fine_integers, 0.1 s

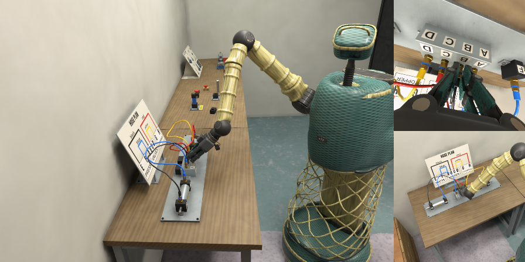R 807 -326 978, 61 -39 -69, 57 82 4, 11. Base. Camera 1415 792 1793, -45 -76 -46, -84 54 -8
80712,-32552,97760,7175,22355,-2588,1109,0,0,0

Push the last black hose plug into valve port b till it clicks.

80698,-32644,95613,7312,22941,-2427,0,-2,0,2
